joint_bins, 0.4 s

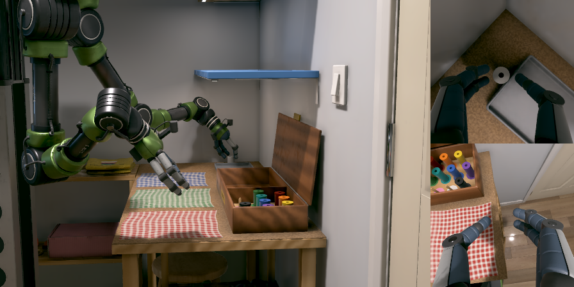R joints 49 -13 136 61 -115 63, 394 -358 145, 61 -4 -79, -8 -100 -1, 38, tips 0 -29 146, 12 27 146, -12 27 147. L joints 45 30 68 45 -79 69, 612 632 50, 40 29 -87, 59 -81 0, 43, tips 0 31 145, 12 -30 147, -12 -30 147. Torso joints 578. Base. Camera 383 -1587 410, 7 99 -14, 100 -8 -1

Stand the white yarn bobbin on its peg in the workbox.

128 128 128 128 128 128 77 128 128 128 128 128 128 128 128 128 128 128 125 128 131 128 88 128 128 128 128 128 128 128 128 128 128 128 128 128
